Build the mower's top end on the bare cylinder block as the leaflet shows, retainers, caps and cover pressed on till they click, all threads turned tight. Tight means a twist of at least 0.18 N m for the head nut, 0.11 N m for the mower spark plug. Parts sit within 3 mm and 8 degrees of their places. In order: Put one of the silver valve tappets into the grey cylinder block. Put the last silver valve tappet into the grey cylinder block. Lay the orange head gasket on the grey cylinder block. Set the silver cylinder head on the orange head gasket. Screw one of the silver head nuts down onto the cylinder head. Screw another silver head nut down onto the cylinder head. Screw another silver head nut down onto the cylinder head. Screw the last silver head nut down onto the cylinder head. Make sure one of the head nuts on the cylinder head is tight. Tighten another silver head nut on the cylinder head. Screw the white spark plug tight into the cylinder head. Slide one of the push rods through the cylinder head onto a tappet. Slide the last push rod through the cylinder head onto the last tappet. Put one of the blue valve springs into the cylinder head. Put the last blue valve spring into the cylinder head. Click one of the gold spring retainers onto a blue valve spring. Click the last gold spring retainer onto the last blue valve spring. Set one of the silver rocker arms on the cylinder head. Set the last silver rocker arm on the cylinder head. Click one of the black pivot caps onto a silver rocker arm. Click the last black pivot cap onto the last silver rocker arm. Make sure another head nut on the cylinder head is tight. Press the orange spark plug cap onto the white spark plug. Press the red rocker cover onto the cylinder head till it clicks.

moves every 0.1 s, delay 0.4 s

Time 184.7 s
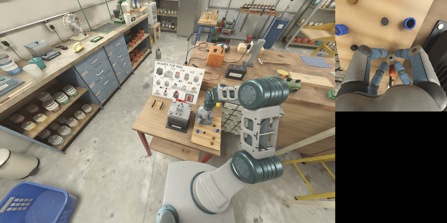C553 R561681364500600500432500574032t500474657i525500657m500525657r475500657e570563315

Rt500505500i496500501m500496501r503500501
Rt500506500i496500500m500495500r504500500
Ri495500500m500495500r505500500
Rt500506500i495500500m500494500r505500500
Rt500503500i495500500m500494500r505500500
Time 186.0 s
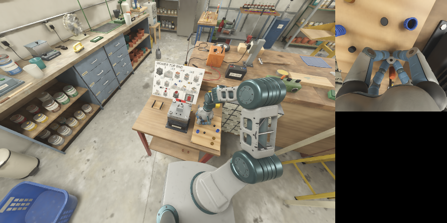C553 R561683363500600500432500574019t500481657i519500657m500519658r481500657e569564316

R500490500500498500500
R500478500500496500500
R498465499500490500500
R494455498500484500500
R487447495500479500500
R480445493499475499500
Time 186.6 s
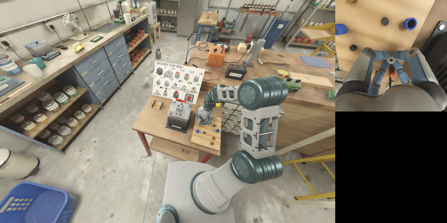C553 R561680363500600500431500572018t500482657i518500657m500519658r481500657e570563315

R471447490499472499500
R463452487499471500500
R456459484499472500500
R453466483500474500500
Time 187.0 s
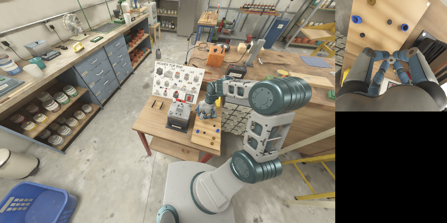C553 R557660362500600501415499553018t500482657i518500657m500519658r481500657e570556305

R453478484500477500500
R457489485499482500500
R472503490499488500500
R487512495499494500500
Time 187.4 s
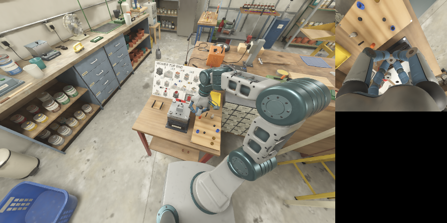C553 R541641356500600500401500514018t500482657i518500657m500519658r481500657e568551295

R497510498
hold
hold
hold
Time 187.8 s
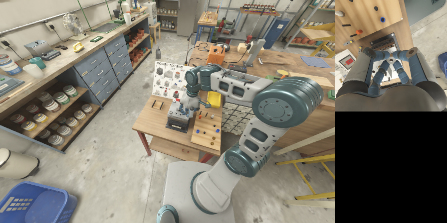C553 R526638351501600500400501491018t500482657i518500657m500519658r481500657e564550294

hold
R500502500
R501504500
R501505500
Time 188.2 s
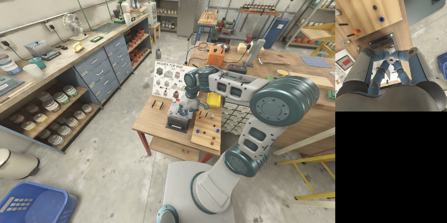C553 R525640351500600500400500490018t500482657i518500657m500519658r481500657e563550295

R500504500
R500504500
R500504500
R500504500
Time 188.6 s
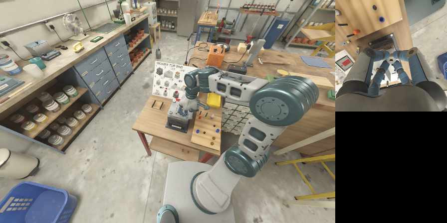C553 R526641351500600500400500490018t500482657i518500657m500519658r481500657e563550295

R500504500
R500504500
R500504500
hold
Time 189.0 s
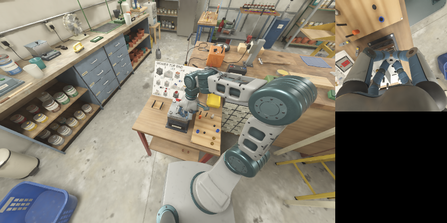C553 R526643351500600500400500490018t500482657i518500657m500519658r481500657e563550295

hold
R500503500500523500500t500511495i482500490
R500503500500546500500e502504499
R500503500500556500500
R500503500500554500500t500508497i486500493m500486493r513500494
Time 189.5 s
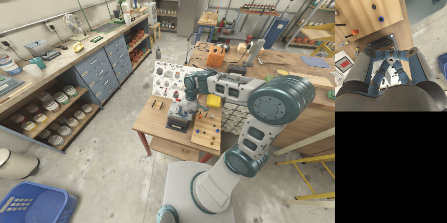C553 R526644351500600500400500490018t500482657i518500657m500519657r481500657e562550296

R500503500500534500500t500503499i495500498m500495498r504500498
R500503500500513500500t500499500i501500500m500501500r499500500
Rt500497500i503500500m500503500r497500500
Rt500496500i504500500m500504500r497500500
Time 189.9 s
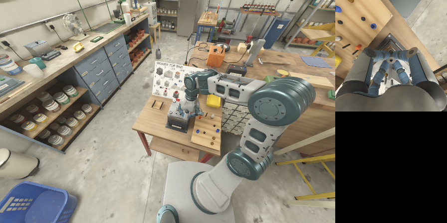C553 R525644351500600500409500542018t500482657i518500657m500519657r481500657e562551296

hold
hold
Rt500499500r499500500
R500498500t500501500m500499500
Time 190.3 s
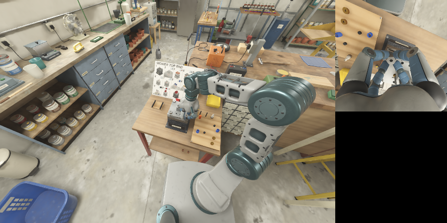C553 R526644351500600500426500568022t500480658i520500657m500521658r479500657e563551296

R500492500t500504498i495500498m500494497r505500498
R499486500t500505500i496500500m500495500r504500500
R500488500t500504500m500496500
R500493501t500503501i497500501m500497501r503500501
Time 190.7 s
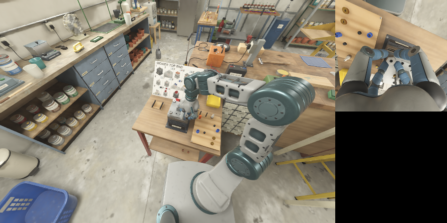C553 R526644351500600500426500568028t500477658i523500657m500524658r477500657e563551296

Rt500503500i496500500m500496500r504500500
Rt500501499i498500499m500498499r502500499
R500504500t500506497i492500496m500491496r508500496
R500508500500503500500t500502499i497500499m500497499r502500499
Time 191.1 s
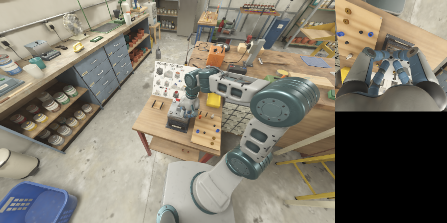C553 R526640351500600500426500568018t500482657i519500657m500519657r481500657e563550294

R500507500500521500500t500505498i492500497m500492497r508500497
R500504500500541500500t500507497i488500494m500488494r512500494
R500504500500551500500t500508496i486500493m500486493r513500493
R500504500500553500500
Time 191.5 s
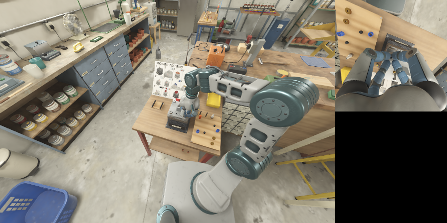C553 R525641351500600500427500568008t500486656i514500655m500513655r486500655e563550295

R500504500500554500500
R500504500500554500500m500487492
R500504500500553500500
R500504500499553500500
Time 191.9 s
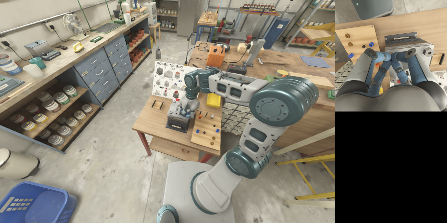C553 R525641351500600500476500597006t500487655i513500655m500512655r487500655e563550295

R499504500499553500500
R499504500500553500500
R499504500500553500500
R500504500500553500500
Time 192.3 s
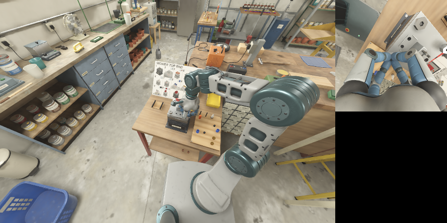C553 R525641351500600501552500586006t500487655i513500655m500512655r487500655e563550295

R500504500500553500500
R499504500500554500500
R499504501499553500500e500503502
R499504501499549500500
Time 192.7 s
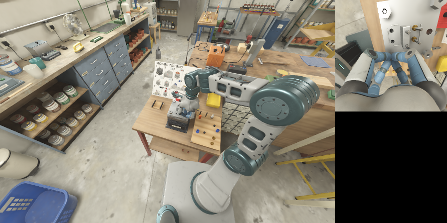C553 R525641351500600500597500525006t500487655i513500655m500512655r487500655e563550295

R500504500500532500500
hold
hold
hold
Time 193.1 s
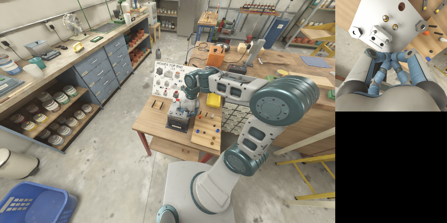C553 R525641351500600500587500450006t500487655i513500655m500512655r487500655e563550295

R500499501t500507497i488500494m500488494r512500494
R500496500500496500500t500501499i495500497m500496497r505500497
R499495500500477500500t500495501i503500501m500504501r496500501
R499495500500456500500t500493502i507500502m500507502r493500502
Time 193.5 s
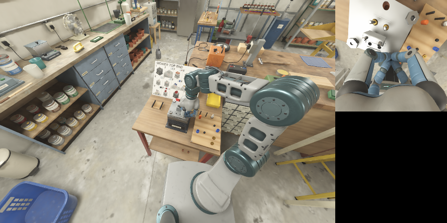C553 R525641351500600500575500434006t500487655i513500655m500512655r487500655e563550295

R500498500500446500500
R500500501500443500500t500499501i503500501m500503501r497500501
R501501500500443500500t500503499i495500498m500495498r505500498
R500501500500443500500t500504500i497500500m500497500r503500500
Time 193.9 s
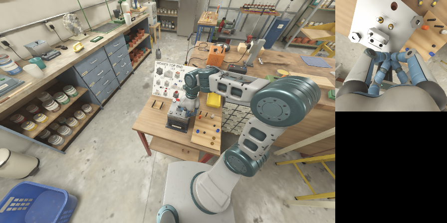C553 R525640351500600500588500453009t500485656i513500655m500513655r486500655e563550294

R500500500500443500500t500503499i495500498m500495498r504500498
R500500500500443500500t500501501i500500502m500500502r500500502
R500500500500443500500t500503498i495500498m500496498r504500498
R500500500500443499500t500500501i501500502m500501502r499500502
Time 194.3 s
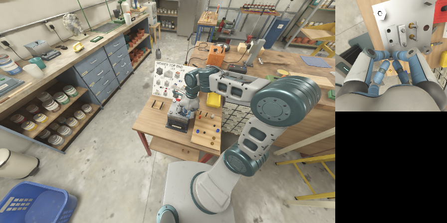C553 R525640351500600500594500534014t500483657i516500656m500516656r484500656e563550294

R500500500500444499500i502500501r499500501
R500500500500444500500
R500500500499443500500m500501500
R501500500500443500500
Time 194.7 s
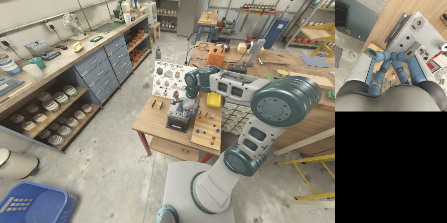C553 R525640351500600500536500593008t500486656i513500656m500513656r486500656e563550294

R500501500500443500500
R500501499500443500500
R500500500500443499500
R500500500500444500500
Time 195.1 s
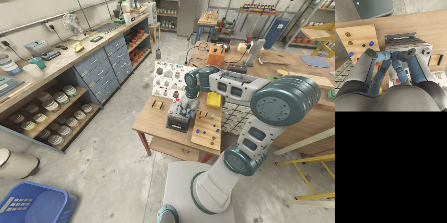C553 R525640351500600500455500589011t500485658i516500658m500515658r485500657e563550295

R500500500500444500500
R500500500500443500500
R500500500500443500500
R500501500500447500500
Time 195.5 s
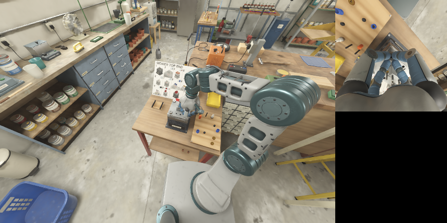C553 R525640351500600500403500526011t500485658i516500658m500515657r485500657e563550294

R500504500501467500500
R500507500501491500500
R500505500500521500500e501504501
R500504500500545500500
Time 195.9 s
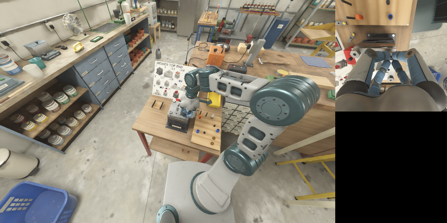C553 R525640351500600500416500446011t500485658i516500658m500515657r485500657e563550295

R500504500500556500500
R500505500499558500500t500499500m500501501
R500504500499558500500
R500504500500558500500
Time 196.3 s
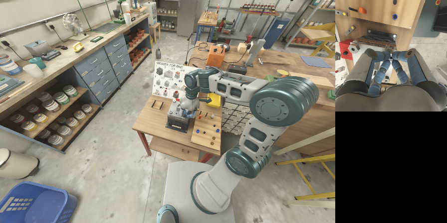C553 R525641351500600500415500447011t500485657i516500658m500515657r485500657e563550295

R500504500500558500500
R500504500500558500500
R500504500499558500500
R500504500500558500500
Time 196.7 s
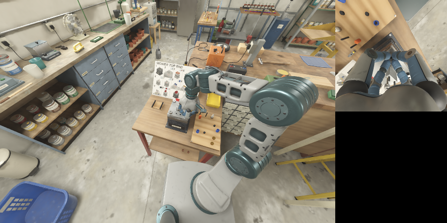C553 R525641351500600500404500528011t500485657i516500657m500515657r485500657e563550295

R499504500500558500500m500502502
R499504500500558500500
R499504500500558500500
R499504500500558500500e501503500
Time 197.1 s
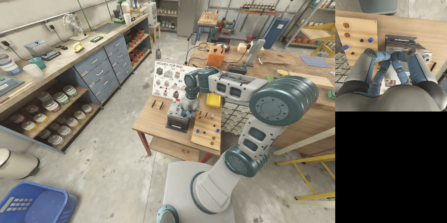C553 R525641351500600500457500590011t500484657i516500657m500515657r485500657e563550295

R499505500500558501500t500500501m500503502
R500505500500558501500
R500505500499558500500m500503501
R500505500499558500500
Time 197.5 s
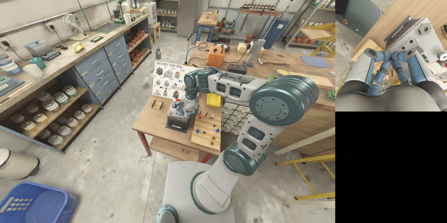C553 R525641351501600500539499592011t500484657i516500657m500515657r485500657e563550295

R500505500500558500500
R500505500500558500500t500498501
R500505500500559500500
R500505500500555500500
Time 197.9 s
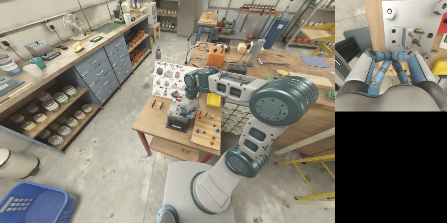C553 R525641351500600500595500533011t500485657i516500658m500515658r485500657e563550295

R500505500500535500500t500497501
hold
hold
Rt500497501
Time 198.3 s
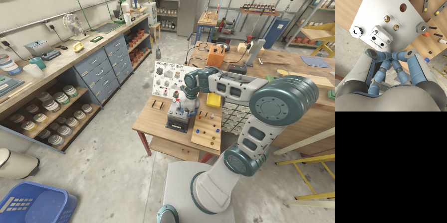C553 R525641351500600500587500451011t500486657i516500658m500516657r485500657e563550295

R500504500t500493501i504500500m500506501r496500500
R500500500t500492501m500507501r495500500
R499497500500497500500t500493501m500508502r495500500
R499495500500478500500t500499500
R500497500500456500500t500502499m500499499r499500500
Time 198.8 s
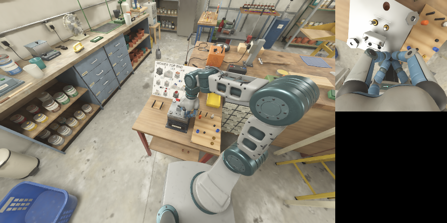C553 R525641351500600500576500435011t500485657i516500658m500516657r485500657e563550295

R500499500500445500500t500503499r501500500
R500500500500443500500t500506499i496500500m500493499r505500500
R500500500500443500500t500505500
R500500500500444500500t500502499i496500498m500496498r503500498
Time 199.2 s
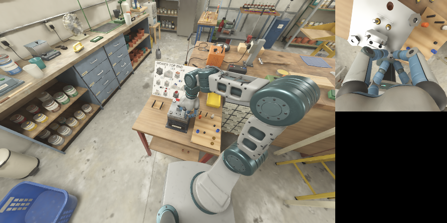C553 R525640351500600500584500446026t500477658i519500658m500522659r480500657e563550295

R500500500500444500500t500506497i490500495m500491495r509500495
R500500500500443500500t500502499i496500498m500496498r504500498
R500500500500443500500t500506498i492500497m500491497r508500497
R500500500500443500500t500508496i488500494m500487494r512500494
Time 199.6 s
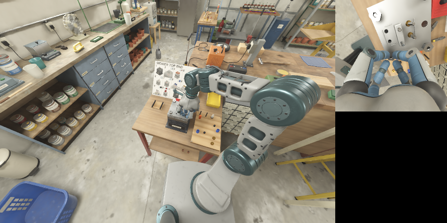C553 R525640351500600500597500525016t500483657i517500658m500517658r483500657e563550294

R500500500500443500500t500509496i487500493m500486493r513500493
R500500500500443500500t500502499i496500498m500495498r504500498
R500500500500443499500t500498502i502500501m500501501r498500502
R500500500500443499500t500496502i506500503m500505502r494500503
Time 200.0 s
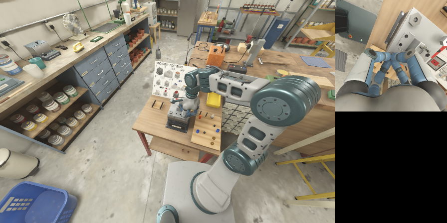C553 R525640351500600500546500589007t500487656i511500655m500512655r488500655e563549294

R500501500500444500500t500497502
R500501500500444500500r497500502e502504500
R500500500500443500500m500501501r499500501
R501500499500443500500
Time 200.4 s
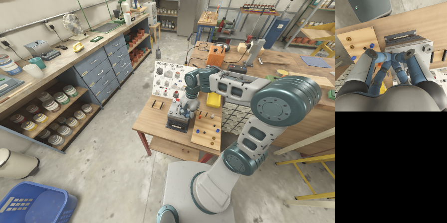C553 R525640351500600500464500593005t500487656i511500655m500512656r489500655e563549294

R500500501500443500500
R500500500500443499500
R500500499500443500500
R499501500500447500500
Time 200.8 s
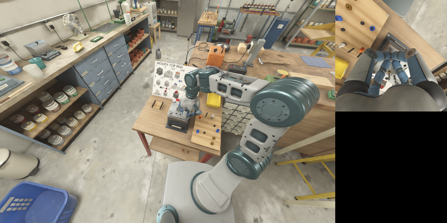C553 R525640351500600500407500536012t500484658i515500657m500516657r484500658e563551295

R500504500500467500500
R500507500500492500500
R500506500500522500500
R500504500500545500500
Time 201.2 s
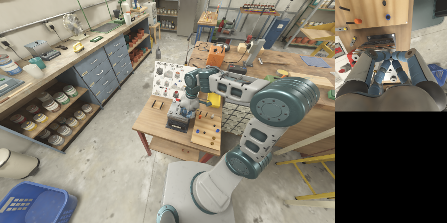C553 R525640351500600500411500454012t500484658i516500657m500516658r484500658e563550295

R500504500500555500500
R500504500500558500500
R500504500500558500500
R500504500499558500500
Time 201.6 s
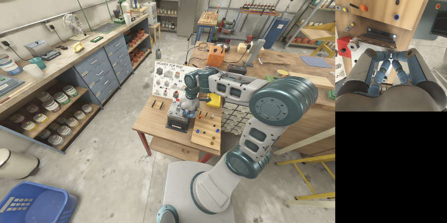C553 R525641351500600500420500440012t500484658i515500657m500516658r485500657e563550295

R500504500499558500500
R500504500500558500500i501500501e500503501
R500504500500558500500
R500504499500558500500m500500499
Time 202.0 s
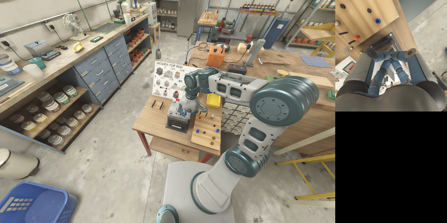C553 R525641351500600501402500518012t500484658i515500657m500516658r485500657e563550295

R499504500500558500500
R500504500500558500500
R500504500500558501500m500499500
R500504500500558501500t500500499
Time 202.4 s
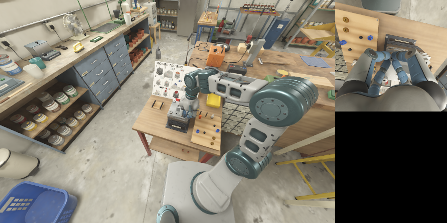C553 R525641351500600501448500585012t500484658i515500657m500516658r485500657e563551295

R500504500500558500500
R500504500499558500500i502500502
R500504500499559500500
R500504500500558500500i500500501m500498499r501500499
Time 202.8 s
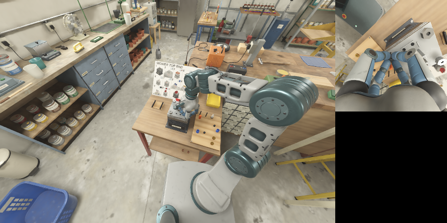C553 R525642351500600500529500596012t500484658i515500657m500516657r485500657e563550295

R500504500500558500500t500504498i493500496m500492496r508500496
R500504500500558500500t500507496i488500493m500487493r513500493e500502501
R500504500500558500500t500508496i486500492m500485492r515500492e501503500
R500504500500554500500t500508496i486500492m500485492r515500492
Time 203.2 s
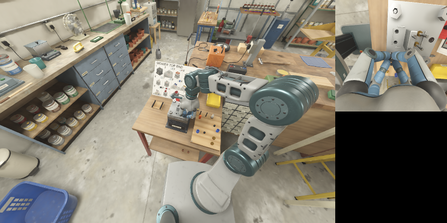C553 R525642351500600500591500542012t500484657i515500658m500516657r485500657e563550295

R499504500499535500500
R499504500500514500500
Rr516500492
hold
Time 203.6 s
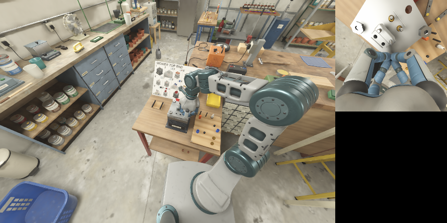C553 R525642351500600501592500460007t500487655i511500656m500513656r487500656e563550295

R499503500r515500492
R499500500t500504498i491500495m500490495r510500495
R499496500500497500500t500498500i500500499m500499499r501500499
R499495500500477500500t500494502i507500501m500506501r494500501
